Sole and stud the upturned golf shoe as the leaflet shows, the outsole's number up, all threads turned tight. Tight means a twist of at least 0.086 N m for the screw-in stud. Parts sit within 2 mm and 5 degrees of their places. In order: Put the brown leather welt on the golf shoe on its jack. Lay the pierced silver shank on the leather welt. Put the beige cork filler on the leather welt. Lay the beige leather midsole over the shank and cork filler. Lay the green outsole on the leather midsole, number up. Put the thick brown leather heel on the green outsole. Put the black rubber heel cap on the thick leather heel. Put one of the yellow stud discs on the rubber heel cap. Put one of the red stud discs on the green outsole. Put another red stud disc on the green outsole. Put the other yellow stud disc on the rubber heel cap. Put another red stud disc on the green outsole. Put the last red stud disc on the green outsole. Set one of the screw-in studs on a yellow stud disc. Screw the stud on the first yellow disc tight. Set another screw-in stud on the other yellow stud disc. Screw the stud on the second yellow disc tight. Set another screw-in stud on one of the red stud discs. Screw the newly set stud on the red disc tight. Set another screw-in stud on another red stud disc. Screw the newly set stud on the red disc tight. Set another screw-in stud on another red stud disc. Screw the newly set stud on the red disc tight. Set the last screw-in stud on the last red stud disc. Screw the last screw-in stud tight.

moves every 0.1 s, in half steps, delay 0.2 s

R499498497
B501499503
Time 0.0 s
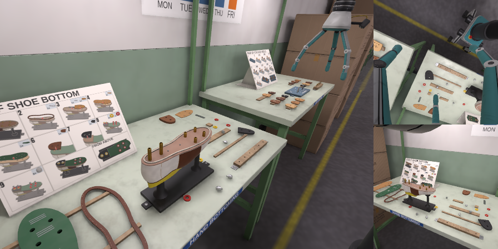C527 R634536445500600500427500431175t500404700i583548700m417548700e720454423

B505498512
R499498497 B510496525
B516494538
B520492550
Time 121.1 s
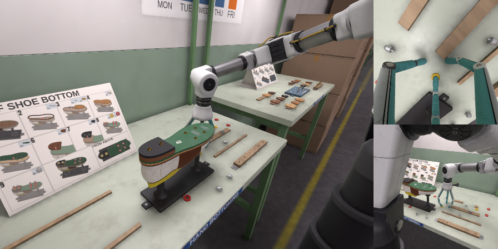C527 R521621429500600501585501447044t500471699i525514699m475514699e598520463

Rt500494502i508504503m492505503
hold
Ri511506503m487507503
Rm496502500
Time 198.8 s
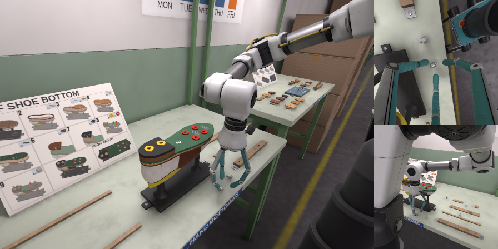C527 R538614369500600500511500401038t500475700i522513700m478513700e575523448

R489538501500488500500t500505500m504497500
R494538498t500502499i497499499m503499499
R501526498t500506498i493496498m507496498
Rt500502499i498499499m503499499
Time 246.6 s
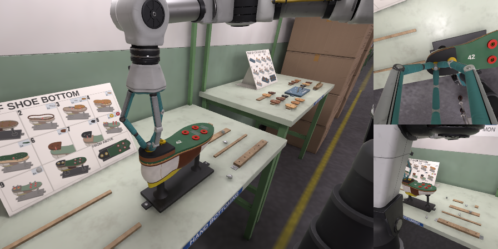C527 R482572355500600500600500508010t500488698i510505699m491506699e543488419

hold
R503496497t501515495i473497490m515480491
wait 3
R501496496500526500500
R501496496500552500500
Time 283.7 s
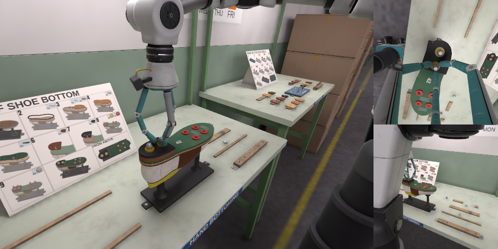C527 R488572362500600500437500578019t500484700i514508699m486508700e546475425

R503498499501362498500
R501498498501362498500
R501498498500370500500t500503500i498499500m503498500
R501500496500408500500t500505500i496498500m504497500
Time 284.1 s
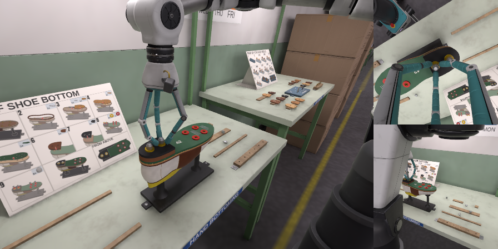C527 R488572362500600500400500508019t500484700i514508699m486508700e546476426

Rt500505500m504497500
Rt500501500i496498500m505497500
Rt500502499i498499499m503498499
Rt500507497i493496497m508496496
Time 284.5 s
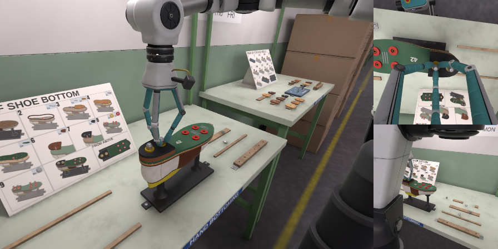C527 R488572362500600500409500459013t500487700i511507700m488506700e546478426

Rt500511496i488493495m513493494
Rt500512496i487492495m515492494
R501496496500506500500
R501496498500544500500t500507498i491494497m510494497
R501496498500588500500
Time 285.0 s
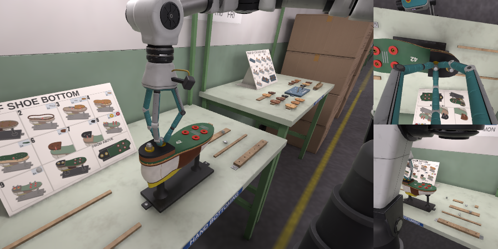C527 R488572362500600500409500459011t500489699i510506699m490506699e546478426

R501498496500622500500m510494496e499490497
R501498496500634500500m509494496
R501498496500636500500t500509497i489495495m510493495
R501498496500638500500t500510497i487494495m512492495
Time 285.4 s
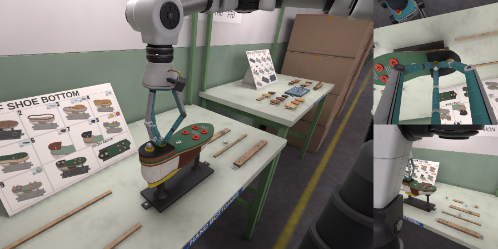C527 R488572362500600500400500498011t500488699i511506699m490506700e546477426

R501498496502638501500t500511496i486493494m513491494
R501496498502638501500e498484493
R501496498500638500500
R501496498499638502500
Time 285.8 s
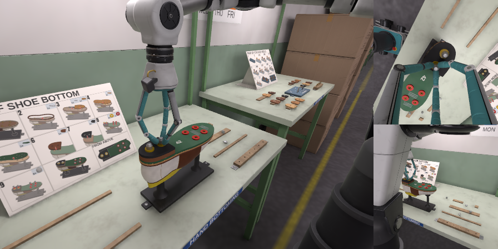C527 R488572362500600500437500578010t500489699i510506699m490506699e546475425

R501496498499638502500t500509497i488494495m511492495
R501496498500638500500t500510497i487493495m512491495
R501496496500638500500m513491494e500480494
R501496498500638500500
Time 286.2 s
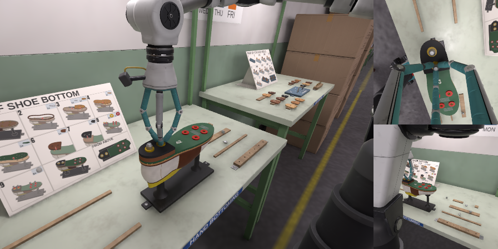C527 R488572362500600500513500599011t500488699i510506699m490506699e546472425

R501496496500638500500i486493494
R501496496500638500500
R501496496500638500500
R501496496500638500500
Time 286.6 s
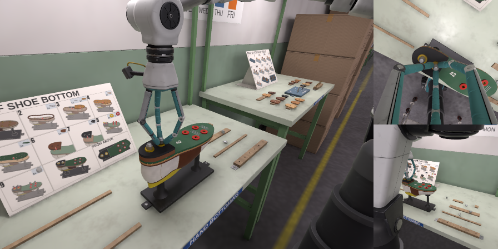C527 R488572362500600500574500567011t500488699i510506699m490506699e546470424

R501496496500638500500
R501496496500636500500e498476487
R501496496500636500500
R501496496500638500500t500507498i490496497m508492497
